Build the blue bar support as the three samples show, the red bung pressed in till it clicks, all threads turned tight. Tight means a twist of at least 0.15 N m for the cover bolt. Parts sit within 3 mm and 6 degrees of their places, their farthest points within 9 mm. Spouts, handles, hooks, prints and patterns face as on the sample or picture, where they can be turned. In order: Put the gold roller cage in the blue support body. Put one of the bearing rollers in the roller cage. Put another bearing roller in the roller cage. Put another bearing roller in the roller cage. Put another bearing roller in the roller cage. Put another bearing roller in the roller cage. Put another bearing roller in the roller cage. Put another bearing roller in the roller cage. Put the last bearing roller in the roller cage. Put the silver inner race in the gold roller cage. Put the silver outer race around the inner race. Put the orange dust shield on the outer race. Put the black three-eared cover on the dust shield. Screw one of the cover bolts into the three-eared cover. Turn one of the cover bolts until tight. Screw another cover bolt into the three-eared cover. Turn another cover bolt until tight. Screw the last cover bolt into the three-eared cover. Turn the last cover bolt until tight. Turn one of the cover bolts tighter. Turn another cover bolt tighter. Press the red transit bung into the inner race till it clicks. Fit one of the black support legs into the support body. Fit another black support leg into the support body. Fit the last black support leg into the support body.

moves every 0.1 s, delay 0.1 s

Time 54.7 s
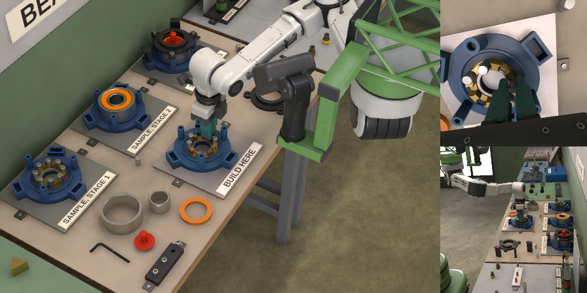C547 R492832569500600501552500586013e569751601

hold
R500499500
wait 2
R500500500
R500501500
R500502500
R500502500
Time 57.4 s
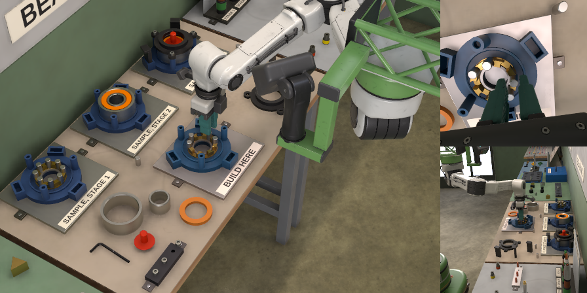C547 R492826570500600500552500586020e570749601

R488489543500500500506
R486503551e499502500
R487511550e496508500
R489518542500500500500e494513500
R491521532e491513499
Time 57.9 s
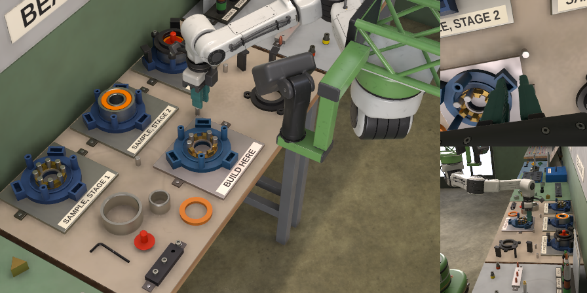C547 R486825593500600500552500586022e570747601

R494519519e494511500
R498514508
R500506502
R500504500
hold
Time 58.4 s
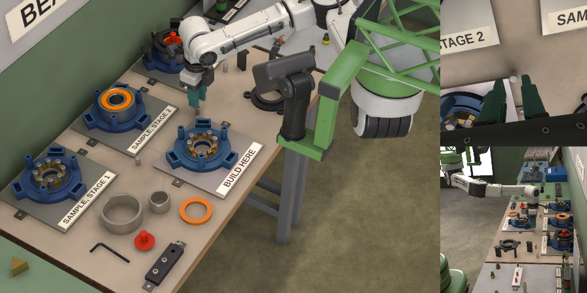C547 R484832600500600500552500586026e568752601

hold
R500503500
R500506500
R500512500
R500515500500500500484
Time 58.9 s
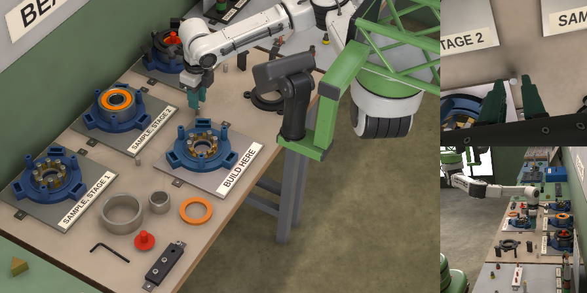C547 R484834600500600500552500586026e568753601

R500513500
R500508500
R500504500
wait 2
R500501500500500500496
hold
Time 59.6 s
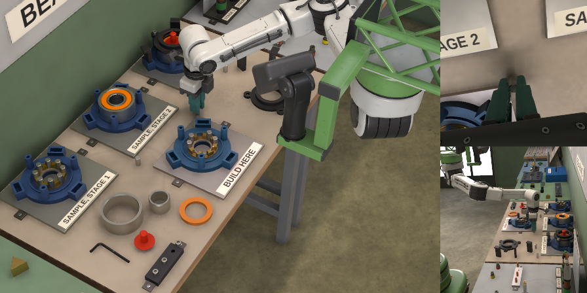C547 R484839600500600500552500586013e567757601

hold
R500497500
R500491500
R501480499
R501471496
R500466485
R500466472e499475499
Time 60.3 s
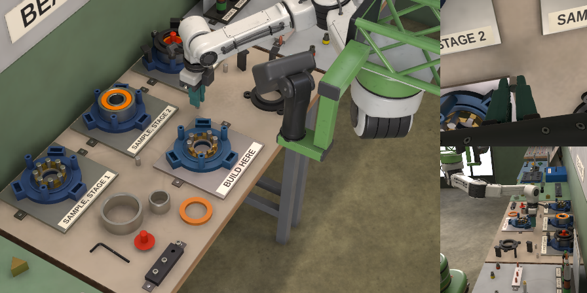C547 R484830598499600500552500585013e568753601

R500473460e496476498
R499481454
R500489451
R500495450
R500501450e483498496
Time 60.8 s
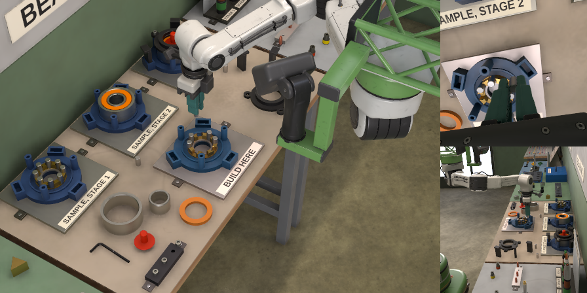C547 R484819579500600501552500586013e566744600

R500507453
R500513461
R499517471
R500515484
R500511493
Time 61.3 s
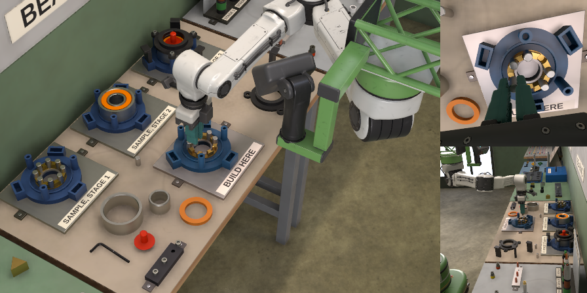C547 R483825556500600500552500586013e556746598

R500506498
hold
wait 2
R500501500
R501503500
R501505500
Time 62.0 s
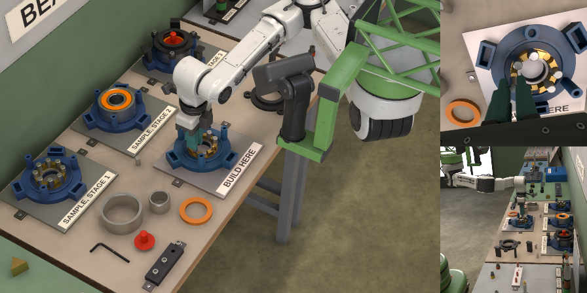C547 R483827555500600500552500586013e555749598

R500505500
R500505500
R500506499
R500506499
R500505500
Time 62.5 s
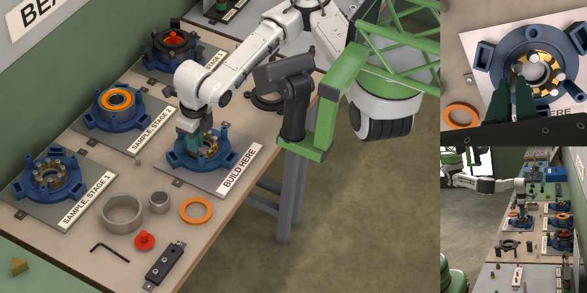C547 R483830555500600500552500586013e555751598

R500505500
R500504500
hold
R500500500
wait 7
R501501499
hold
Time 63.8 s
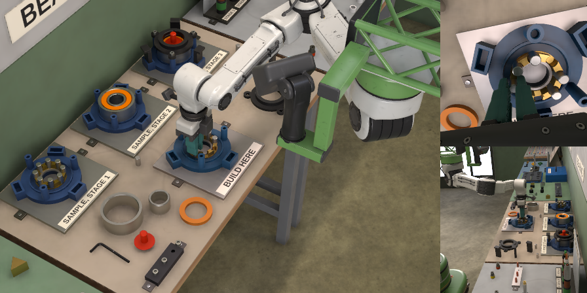C547 R483832555500600500552500586013e555752598

hold
R500502500
hold
hold
R500500500
hold
hold
hold
R500500500500500500510
R500500500500500500507
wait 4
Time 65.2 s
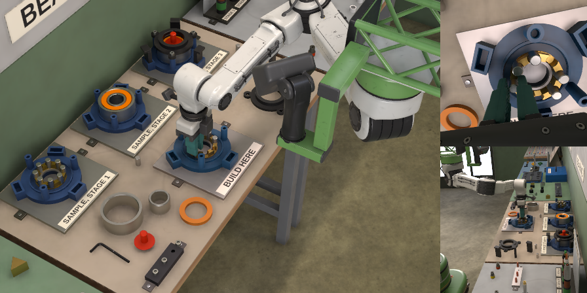C547 R483832555500600500552500586020e555752598

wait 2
R500496499
R500490499
R499480500500503500500
R496472500500507500500
R481471499500512500500
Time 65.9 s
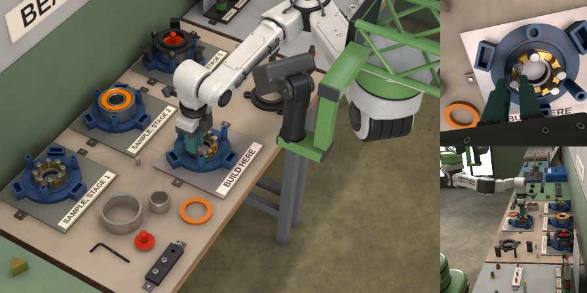C547 R483828555500600500553500585020e555750598

R465475498500516499505e472486489
R454483497500518499500e462492484
R450491496500519500500e460497481
R450500496500519500500
R452506497500518501500
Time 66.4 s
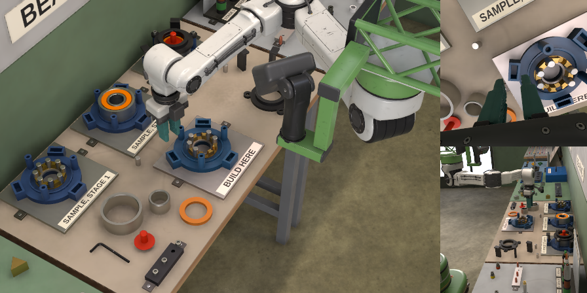C547 R468817554501600500572499569025e541745592

R460512498500518501500
R470516499500518500500
R482515499501516500500
R493512499501513501500e493504495
R499507500500508501500
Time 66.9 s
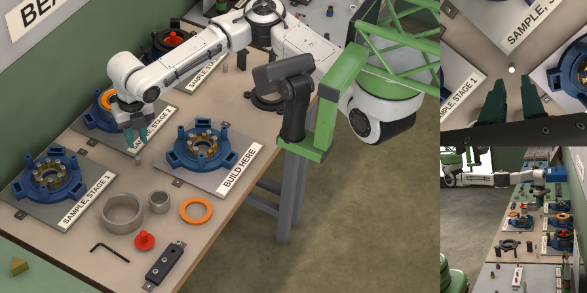C547 R446823553501600500592499539025e525751583

hold
hold
R500499500
R500500500
R500503500
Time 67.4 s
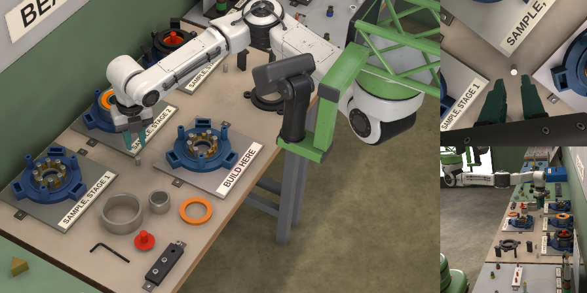C547 R446825553500600500595500532025e525751582

R500507500
R501515500
R501521500501500501500
R501525500
R500523500500500500485
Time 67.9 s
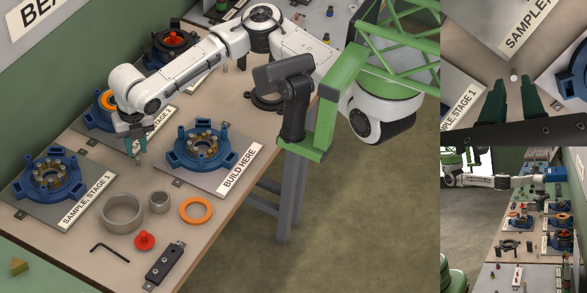C547 R446831553500600500595500532025e525755582

R500518500
R500511501e500503499
R500505500
hold
hold
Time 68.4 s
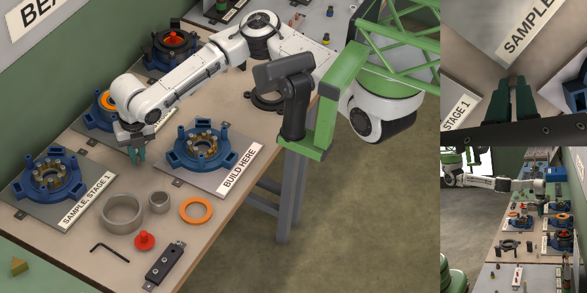C547 R446839553500600500595500532013e524759582

hold
R501500500500500500497
R501500500500500500497
R501500500500500500497
R500500499500500500497
R500499499500500500505
R500496499
R500489500
R500479501
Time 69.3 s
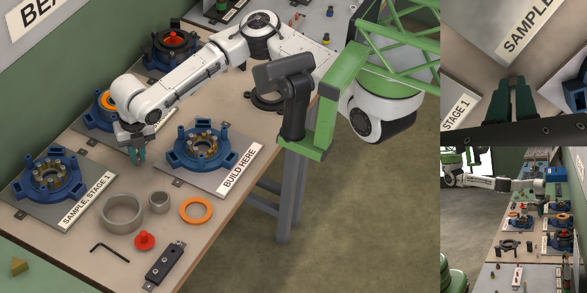C547 R446839553500600500595500532013e525759582

R501469500500501500500
R506462500500506500500
R513459501500511500500e512474509
R526468503500515500500e523474515
R539479505500517500500e532481520
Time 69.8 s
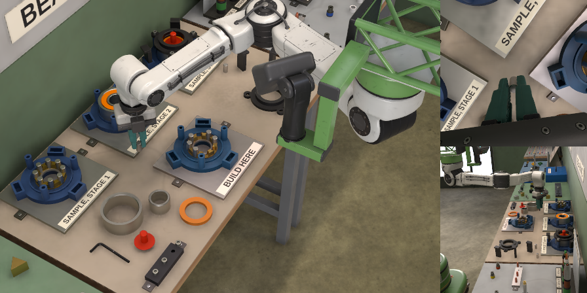C547 R448822553499600500597500524013e528750585

R547490506499518499500e538489522
R549495505499518499500e539490520
R550501505500519499500
R549504505500519500500
R548508505499518500500
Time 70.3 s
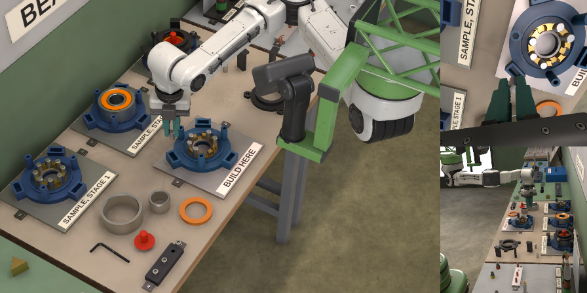C547 R469817555500600500600500495013e547743595

R546513505499518500500
R538517504500518499500
R528519503500517499500e522508506
R516516502500515500500e511507502
R508512501500512500500
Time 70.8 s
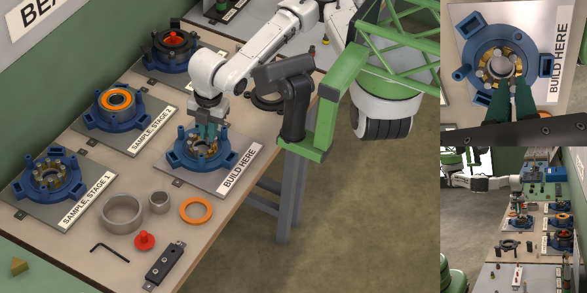C547 R493824558500600500591500459013e566746601

R502506500500507500500
hold
hold
R500500500
R500502500
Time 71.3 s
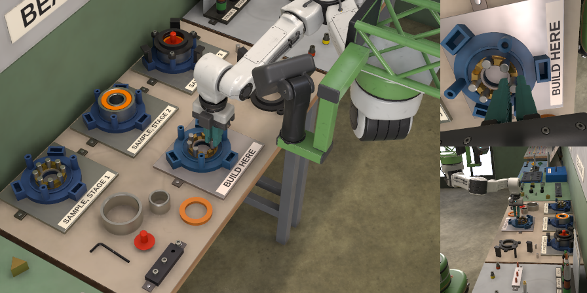C547 R495827558500600500586500449013e567748601

R500504499
R500506499
R500506500
R500500500
hold
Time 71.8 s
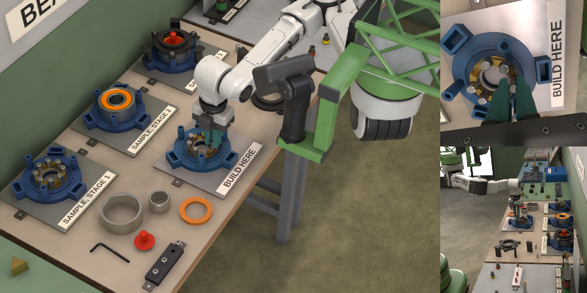C547 R495829558500600500586501449013e567749601

hold
hold
R500499500
hold
hold
R500499500
R500498501
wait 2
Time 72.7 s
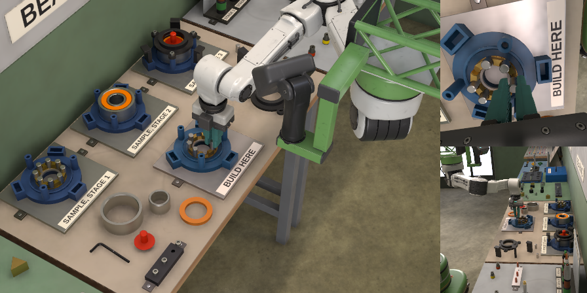C547 R495828558500600500586500449013e567749601

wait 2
R500502499
R500504499
R500505500
R500506500
R500509500
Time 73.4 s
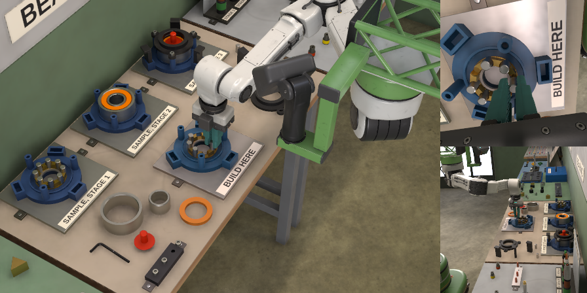C547 R495829558500600500586501449013e567750601

R500499500
R500497499
hold
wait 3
R501499500
R501498500
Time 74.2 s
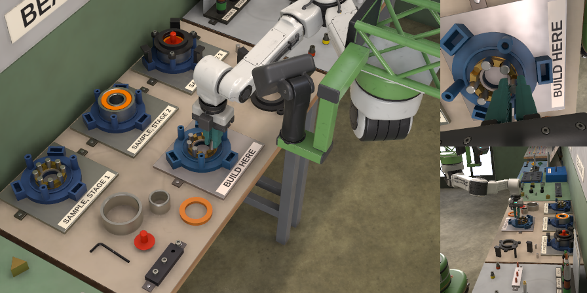C547 R495829558500600500586500449013e567750601

R501498500499500499500
hold
hold
hold
R500501500
R500503500
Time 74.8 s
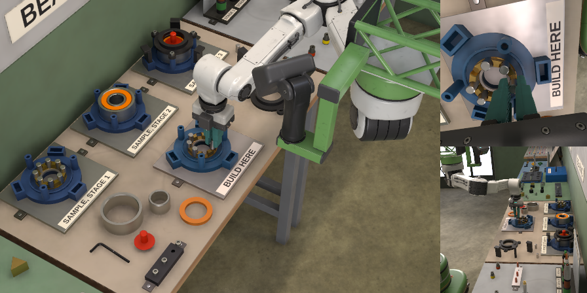C547 R495828558501600499586499449013e567750601

R500505500
R500506499
R500506499
R500508499
R500499499
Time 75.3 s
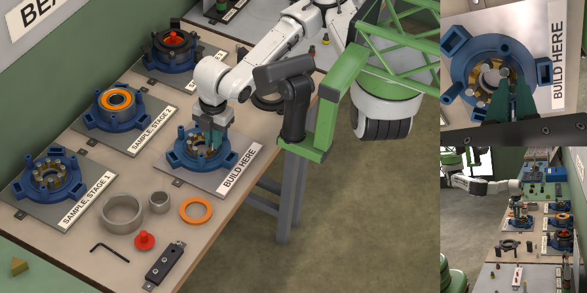C547 R495830558501600500586499449013e567751601

hold
hold
hold
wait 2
R500499500501500501500
R500498500
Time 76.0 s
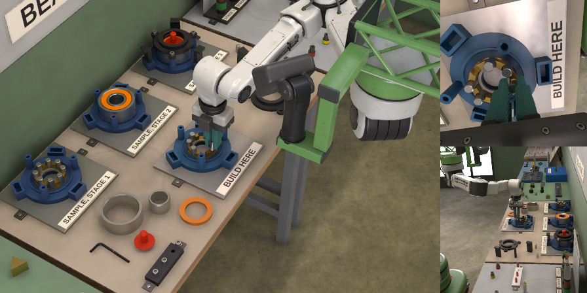C547 R495830558500600499586499449013e567751601

hold
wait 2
R500500500
R500502500
R500504500
R500505500
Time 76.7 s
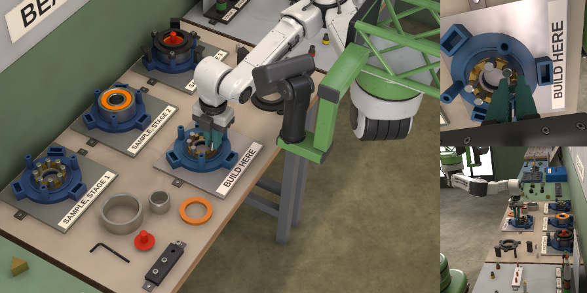C547 R495830558500600500586500449013e567751601

R500506500
R500505500
R501504500
R501505500
hold
R500500500
hold
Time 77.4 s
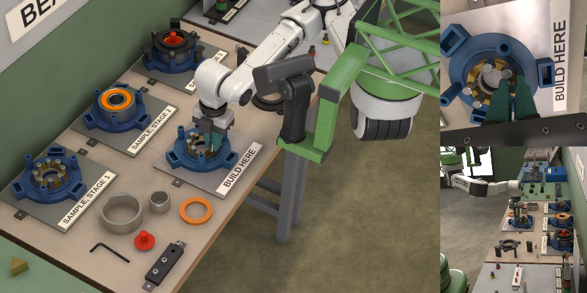C547 R495831558499600500586501449013e567752601

hold
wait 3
R501500500
R501500500501500500500
R501500500503501499500
R500500500504501497500
